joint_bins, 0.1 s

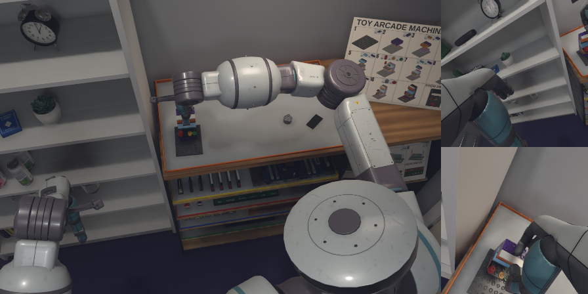R joints 139 20 -88 93 72 -100 95, 796 56 142, -11 5 -99, 90 -42 -12, 9, tips 25 38 134, 26 79 136, 9 54 93. L joints 53 92 21 120 92 -89 31, 561 473 274, 0 0 -100, -100 0 0, 119, tips 21 14 152, 30 -130 154, 6 -130 154. Torso joints 266. Camera 28 340 1183, 49 -26 -83, -47 -88 0

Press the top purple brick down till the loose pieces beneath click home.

128 128 128 125 127 129 126 18 128 128 128 128 128 128 128 128 128 128 128 128 128 128 128 128 255 128 128 128 128 128 128 128 128 128 128
